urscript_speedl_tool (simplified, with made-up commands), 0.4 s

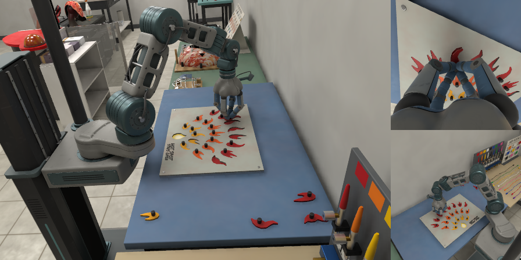R 80 588 1034, 0 100 -1, -42 -1 -91, 6, tips 0 -11 157, 13 0 157, 0 14 157, -12 0 157. Base. Camera 642, -5 53 85, 100 9 0

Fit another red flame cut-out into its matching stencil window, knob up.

speedl(in_tool([-0.003, -0.005, 0.002, 0.01, 0.00, 0.04]), a=5)
rq_move(255)
set_thumb([0.000, 0.000, 0.000])
set_index([0.000, 0.000, 0.000])
set_middle([0.000, 0.000, 0.000])
set_ring([0.000, 0.000, 0.000])
set_base([0.000, 0.000, 0.000])
